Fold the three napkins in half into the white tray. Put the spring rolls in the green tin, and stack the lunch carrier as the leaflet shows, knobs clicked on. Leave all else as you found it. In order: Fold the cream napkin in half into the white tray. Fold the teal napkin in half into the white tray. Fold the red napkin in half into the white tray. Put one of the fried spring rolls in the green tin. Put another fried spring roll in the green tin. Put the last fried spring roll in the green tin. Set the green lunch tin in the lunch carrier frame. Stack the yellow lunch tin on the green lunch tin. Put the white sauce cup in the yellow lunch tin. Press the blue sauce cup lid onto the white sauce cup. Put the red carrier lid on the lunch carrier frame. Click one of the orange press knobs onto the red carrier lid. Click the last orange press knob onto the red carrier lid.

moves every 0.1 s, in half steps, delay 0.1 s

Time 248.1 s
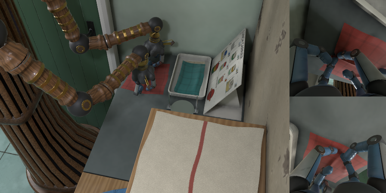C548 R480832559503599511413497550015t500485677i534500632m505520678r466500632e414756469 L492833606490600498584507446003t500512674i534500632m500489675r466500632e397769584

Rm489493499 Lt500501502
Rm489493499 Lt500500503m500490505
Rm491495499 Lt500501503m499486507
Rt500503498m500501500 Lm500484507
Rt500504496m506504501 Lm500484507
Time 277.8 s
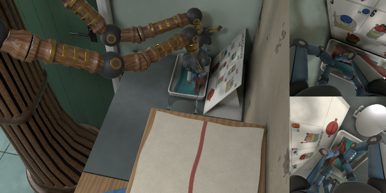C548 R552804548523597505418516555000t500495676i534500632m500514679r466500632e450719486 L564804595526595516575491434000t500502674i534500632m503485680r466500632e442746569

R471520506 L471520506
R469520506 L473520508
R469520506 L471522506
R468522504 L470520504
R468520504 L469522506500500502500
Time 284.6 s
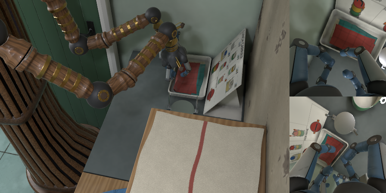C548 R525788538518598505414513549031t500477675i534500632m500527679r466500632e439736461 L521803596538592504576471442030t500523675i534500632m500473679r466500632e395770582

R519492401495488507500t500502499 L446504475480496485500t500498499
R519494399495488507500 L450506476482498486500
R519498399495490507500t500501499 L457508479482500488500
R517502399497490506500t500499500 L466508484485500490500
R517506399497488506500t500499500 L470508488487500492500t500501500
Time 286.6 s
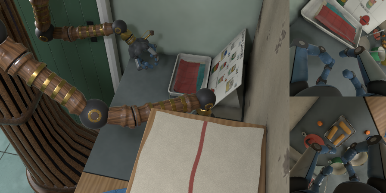C548 R542806449500600500401500513027t500481672i534500632m500527679r466500632e440724430 L494812583561575474565434463027t500520672i534500632m500473679r466500632e347767611

R501510490 Lt500501500
Lt500501500
Rt500501499 L498500500t500499499
L498500500
Rt500501500 Lt500499500
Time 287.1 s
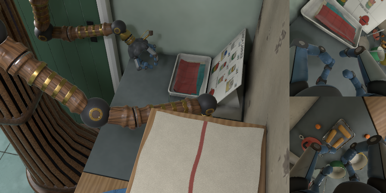C548 R543809446500600500401500512028t500480672i534500632m500527679r466500632e440724431 L494812583562574473565433464027t500520672i534500632m500473679r466500632e346766611

Rt500499502 Lt500501502
Rt500499501 Lt500501501
R496498503t500499500
L498500500t500501500
Lt500500499
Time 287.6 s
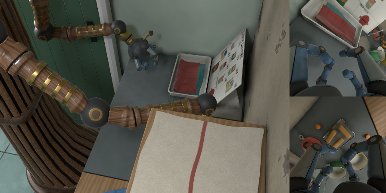C548 R543809446500600500401500512028t500480672i534500632m500527679r466500632e440724431 L494812583562574473565433464027t500520672i534500632m500473679r466500632e346766611

Rt500501499
Lt500499499
R496498499t500501500
R495498495t500499502 L500498498500502500500t500501501 B500499502
R493498491t500499501 L503498494t500500501 B500499504
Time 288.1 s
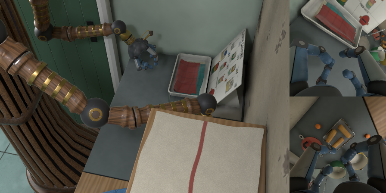C548 R543809446500600500401500512027t500481671i534500632m500527679r466500632e440724431 L494813583562574473565433464027t500520671i534500632m500473679r466500632e346766611

R490498487500502500500t500499500 L505498489500502500500t500499499 B500498506
R487498481500504500500 L506498487500504500500t500500499 B500497508
R487498478500504500500 L506498485500504498500 B500496511
R484498474500506500500t500501499 L508498483500504498500t500499499 B499496512
R484498470500506500500 L510500481500506500500t500499500 B499496514
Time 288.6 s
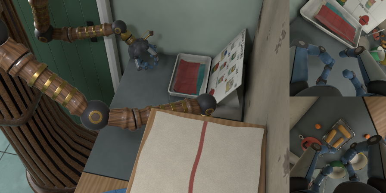C548 R543809446500600500401500512028t500480672i534500632m500527679r466500632e440725429 L494813583562574473564433463027t500520671i534500632m500473679r466500632e346767609

R481498466500506500500t500501500 L511498478500506500500t500500501 B500495516
R479498464500506500500t500499501e485502476 L513498476500506500500t500501502 B500494517
R477500461500508500500 L517498474500508500500t500501501 B499494518
R476498457500508500500t500500499 L516498472500508500500t500500499 B499493520
R474498457500508500500t500500499 L514498470500508500500t500501500 B499493521
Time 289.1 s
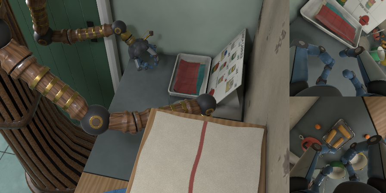C548 R542809446500600500401500512028t500480672i534500632m500527679r466500632e440728425 L494813583562574473564433463027t500520672i534500632m500473679r466500632e346769604

R474496455500510500500 L516500470500510500500t500500499 B500493522
R474498453500510502500t500501499 L518498467500510500500t500499499 B500493522
R474500453500508502500t500501500 L518498469500510500500 B499492523
R473498451500508500500t500500501 L518500467500510500500t500500501 B499492523
R471498451500510500500t500499502 L518498467500508500500t500501502 B499492524
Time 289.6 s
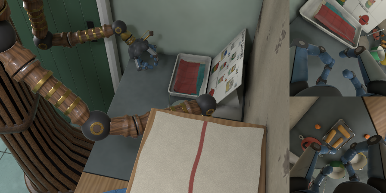C548 R542809446500600500401500512027t500481671i534500632m500527679r466500632e441732422 L494813582561574473564433463026t500519671i534500632m500473679r466500632e346770597

R471498451500510500500t500499501 L518498467500508500500t500501501 B499492524
R474498453500510500500t500500499 L518498467500510500500t500500499 B499492523
R474498453498510500500t500499500 L516498468500510500500t500501500 B500492522
R474500455498508502500t500500499 L518498469500508500500t500500499 B500492522
R474498457500508502500t500501499 L516500472500508500500t500499499 B500493522
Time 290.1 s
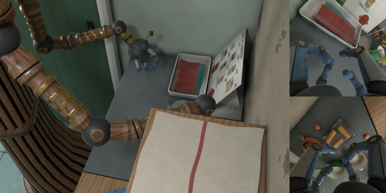C548 R542809445501600500401501513028t500480672i534500632m500527679r466500632e441736419 L494812582561574473564433463027t500520672i534500632m500473679r466500632e347771590

R476496457500508500500 L516498472500508498500 B499493521
R477498461500508500500t500500501 L513498474500508498500t500500501 B499494519
R477498465500508500500t500499502 L511498476500508500500t500501502 B499494518
R479496466498506500500t500499501 L512498480498506500500t500501501 B500494517
R482498470498506500500t500500499 L512500482498506500500t500500499 B500495515
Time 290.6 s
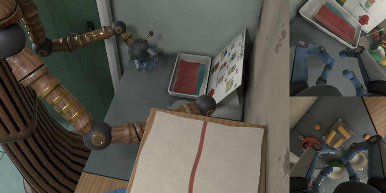C548 R542809445500600501401500513028t500480672i534500632m500527679r466500632e441740417 L494813582562574473564433463027t500520672i534500632m500473679r466500632e348772585

R485500476500506500500t500499500 L510500483500506500500t500500499 B500496513
R485498480500504500500t500500499 L508498485500504500500t500500499 B499496511
R487496481500502500500t500501499 L505498489500504500500t500499499 B499497510
R490496483500502500500 L503498490 B500498508
R491496491t500500501 L503498494500502500500t500500501 B500498506
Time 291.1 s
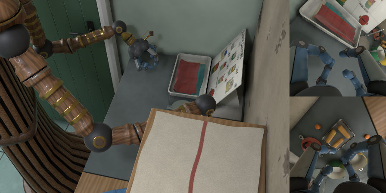C548 R542809446501600500401501512027t500480671i534500632m500527679r466500632e441742416 L494813582562574473564433463027t500520671i534500632m500473679r466500632e348772581

R496498497498502502500t500499502 L502500498t500501502
Rt500499501
Rt500500499 L498498500t500500499
Rt500500499 Lt500501500
Rt500500499 Lt500500499
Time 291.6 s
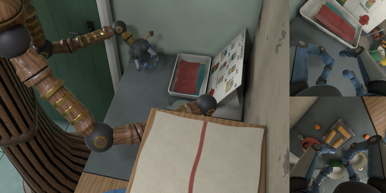C548 R542809446499600500401499512028t500480672i534500632m500527679r466500632e442742417 L494813582561574473564433463027t500520672i534500632m500473679r466500632e349772580

R496498501t500501499 Lt500499499
Lt500499499
Rt500500501 Lt500500501
Rt500499502 Lt500501502
hold
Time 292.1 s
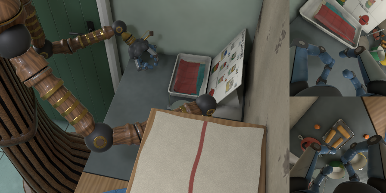C548 R542809446500600500401500512027t500481671i534500632m500527679r466500632e442742416 L494813582562574473564433463027t500520672i534500632m500473679r466500632e349772580

Rt500500499 Lt500500499
R498500502t500500499 Lt500501500
R500512502501500504500 Lt500500499
R503526504501500510500t500501499 Lt500499499
R505546505502500514500t500501500
R505560505502500514500t500500501 Lt500500501
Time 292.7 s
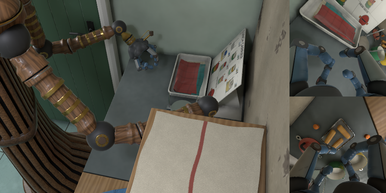C548 R543812446496600500401496512027t500481671i534500632m500527679r466500632e445741418 L494813582562574473564433463027t500520671i534500632m500473679r466500632e349772581

R503564504501500510500t500499502 Lt500501502
R500560502t500499501 Lt500501501
R498550502t500500499
R496534501t500499500
R496516501t500498500 Lt500500499
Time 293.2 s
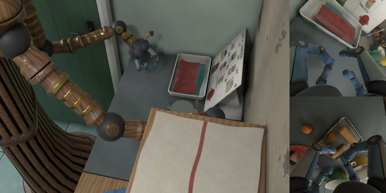C548 R544829446487599502402487512026t500482671i534500632m500527679r466500632e452738425 L494813582562574473564433463027t500520672i534500632m500473679r466500632e349772581

R496510503t500497501
Rt500497500 Lt500499499
Rt500495502 Lt500500501
R496500501t500493504m500498500
Rt500502502
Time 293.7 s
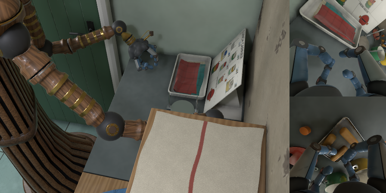C548 R544831447489599501401489512025t500483668i534500632m500527679r466500632e452738426 L494813582562574473564433463027t500520672i534500632m500473679r466500632e349772580

Rt500503501m500498500 Lt500500499
Rt500503500m500498500 Lt500501500
Rm500498500 Lt500500499
Lt500499499
Rm500498500
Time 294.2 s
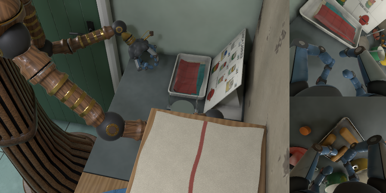C548 R544832447489599501401488512020t500486669i534500632m500525679r466500632e452738426 L494813582561574473564433463028t500520672i534500632m500473679r466500632e349772580

Rm500498500 Lt500500501
Rt500501500 Lt500501502
Rm500498500 Lt500501501
Rt500501501
hold
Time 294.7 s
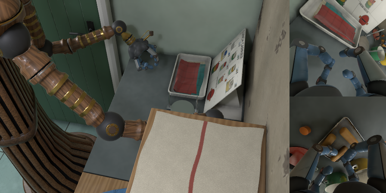C548 R544831447489599501401488512019t500486669i534500632m500525680r466500632e452738426 L494813582562574473564433463027t500520673i534500632m500473679r466500632e349772581

Lt500500499
Rt500501500
R496492501m500497499 Lt500499499
R494482501t500502500 Lt500500501
R494472503
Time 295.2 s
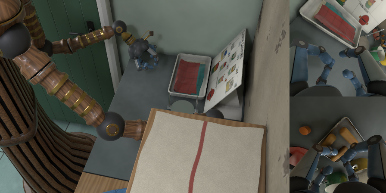C548 R544831446488599501401488512018t500487670i534500632m500525680r466500632e452738425 L494813582562574473564433463027t500520671i534500632m500473679r466500632e349772581

R496468503
R496472501t500501500 Lt500500499
R496478501 Lt500501500
Lt500500499
R498494502 Lt500499499
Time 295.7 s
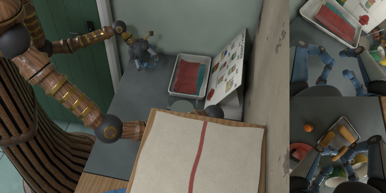C548 R543825447488599501401488512018t500487671i534500632m500525680r466500632e450739423 L494813582562574473564433463027t500520672i534500632m500473679r466500632e349772581

hold
Lt500500501
R496496501 Lt500501502
R497486504 Lt500501501
R495476509500500498500
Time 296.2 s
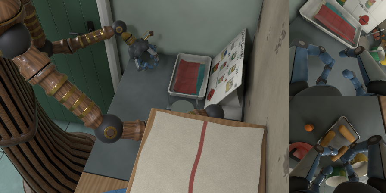C548 R543824447488599501401488512018t500487672i534500632m500524680r466500632e450738423 L494813582562574473564433463027t500520672i534500632m500473679r466500632e349772581

R492464513499500494500
R488456520499500492500 Lt500500499
R485456526499500492500
R480464533499500490500 Lt500499499
R476478544498500486500 Lt500500501
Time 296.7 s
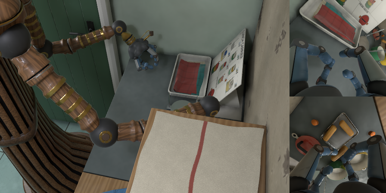C548 R542815451494600501401494512018t500487672i534500632m500524680r466500632e445742421 L494813582562574473564433463027t500520672i534500632m500473679r466500632e349772581

R469490555498500484500
R460496566497500480500e449540513
R455496573497500478500 Lt500500499
R451498573497500478500 Lt500501500
R451500571497500476500 Lt500500499
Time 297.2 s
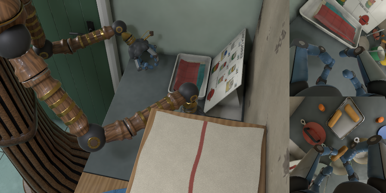C548 R534812466511599499401511513018t500487672i534500632m500524680r466500632e431753423 L494813582561574473564433463027t500520672i534500632m500473679r466500632e349772580

R454506565497500478500 Lt500499499
R461514554497500480500
R467532539498500482500 Lt500500501
R473546528496500486500 Lt500501502
R486548514 Lt500501501
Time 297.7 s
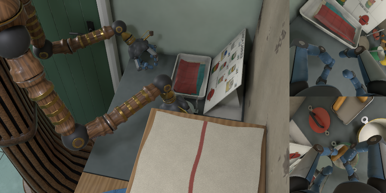C548 R523815482531595496406531512018t500487672i534500632m500524680r466500632e411764434 L494813582562574473564433463026t500519671i534500632m500473679r466500632e349772580

R495542505500500498500
R498532500
R498522500 Lt500500499
R496512499
Lt500499499
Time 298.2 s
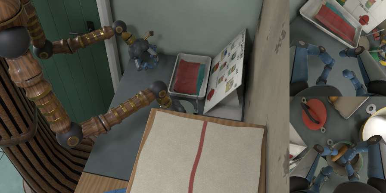C548 R522826484534594495407534512018t500487672i534500632m500524680r466500632e406767438 L494813582562574473564433463027t500520672i534500632m500473679r466500632e349772580

Lt500500501
hold
Rt500496501m500502500
Lt500500499
R498498500m500502500 Lt500501500
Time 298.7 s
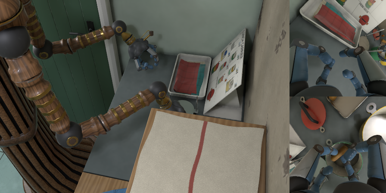C548 R522827483534594496407534512019t500486672i534500632m500525680r466500632e406767438 L494813582562574473564433463027t500520673i534500632m500473679r466500632e349772580

Rt500496501m500502500 Lt500500499
R498498500m500502500 Lt500499499
Rt500497500m500502500
Rt500496500 Lt500500501
Lt500501502
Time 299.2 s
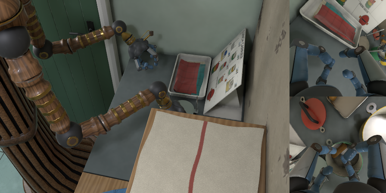C548 R522826484534594496407534512026t500481673i534500632m500527680r466500632e406767438 L494813582562574473564433463026t500519671i534500632m500473679r466500632e349772580

Rm500502500 Lt500501501
Rt500497500
hold
Rt500499500m500502500 Lt500500499
Rt500502499
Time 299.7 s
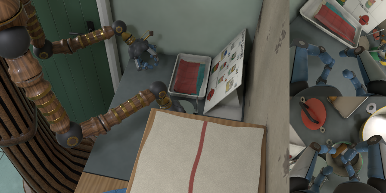C548 R522826484534594496407534512029t500479671i534500632m500528679r466500632e406767438 L494813582562574473564433463027t500520672i534500632m500473679r466500632e349772580

R498496500 Lt500499499
R496486501t500501501m500499500 Lt500499500
R496472501 Lt500501501
R496458501500500502500t500501499 Lt500501501
R498452498501500504500t500500499 Lt500500499
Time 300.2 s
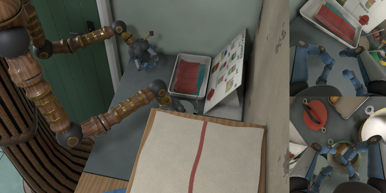C548 R522822484533594496407534512027t500481671i534500632m500527679r466500632e406767438 L494813582562574473564433463027t500520672i534500632m500473679r466500632e349772580

R503458494501500508500t500500499 Lt500500499
R514468482502500512500t500501500 Lt500499499
R535476461502498516500t500500501 Lt500499499
R553480443502498518500 Lt500499500
R562484433502498518500t500498502 Lt500500501
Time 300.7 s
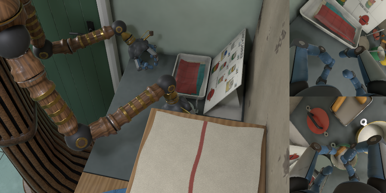C548 R527813478524597497404524512026t500482671i534500632m500527679r466500632e417761431 L494813582562574473564433463026t500519671i534500632m500473679r466500632e349772580

R562490431502498518500t500499501 Lt500501502
R557496430502498518500t500500499 Lt500501501
R555502430502498516500t500500499 Lt500500499
R552506433504496514500t500500499 Lt500501500
R548508437502496512500t500501499 Lt500500499
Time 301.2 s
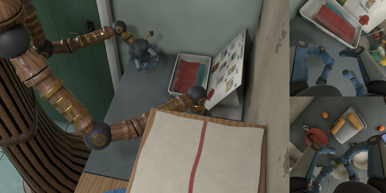C548 R543813459506600499401506510027t500480671i534500632m500527679r466500632e439747422 L494813582562574473564433463027t500519671i534500632m500473679r466500632e349772580

R542510448501496510500t500501500 Lt500499499
R535512461501498508500t500500501 Lt500499499
R524518471501498506500t500499502 Lt500500501
R517526480499498504500 Lt500501502
R512528486498500502500t500500499 Lt500501501
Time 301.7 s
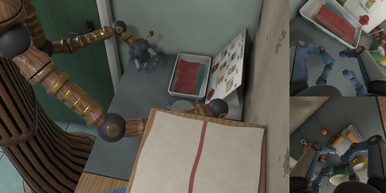C548 R553818447496600501400496507027t500480672i534500632m500527679r466500632e453735422 L494813582562574473564433463027t500519672i534500632m500473679r466500632e349772581

R507522493500500502500t500499500 Lt500500499
R501512496t500500499 Lt500501500
Rt500501499 Lt500500499
Rt500501499 Lt500499499
Rt500500501 Lt500499499
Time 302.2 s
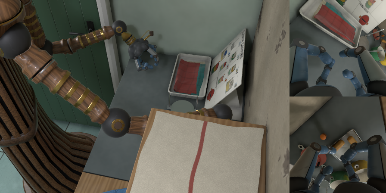C548 R555823445494600501400494507026t500481671i534500632m500527679r466500632e458732425 L494813582562574473564433463027t500520671i534500632m500473679r466500632e349772581

R498498500t500499502 Lt500500501
R504506499 Lt500501502
R508514499t500500499
R506522499t500499500 Lt500500499
R504528499t500500499 Lt500501500
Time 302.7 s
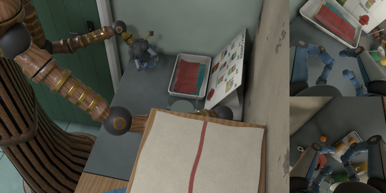C548 R556826444494600500400494507027t500480672i534500632m500527679r466500632e459731427 L494813582562574473564433463027t500520673i534500632m500473679r466500632e349772580

R500526500t500501499 Lt500500499
R498520500t500501499 Lt500499499
R496510501t500500501
Rt500499502 Lt500500501
Rt500499501m500501500 Lt500501502
